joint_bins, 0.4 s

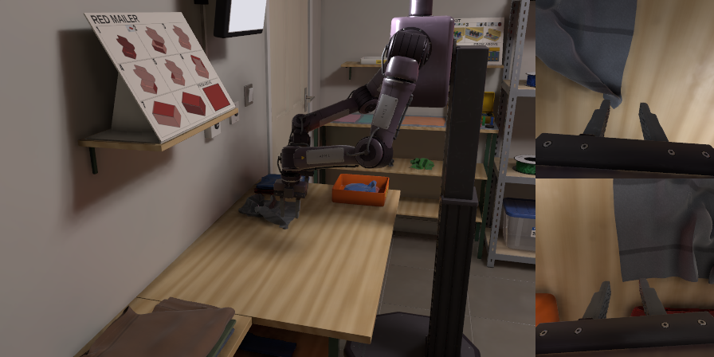R joints 36 18 -55 62 -66 -48 8, 481 -107 833, 3 1 -100, 99 14 3, 40. L joints 11 11 -20 75 -55 -74 -13, 452 133 834, 3 0 -100, -100 -9 -3, 41. Torso joints 906. Base. Camera 2 1700 1512, 30 -90 -32, -95 -31 -2

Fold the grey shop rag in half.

130 125 127 122 130 129 124 93 128 129 127 128 129 128 127 95 128 128 128 128
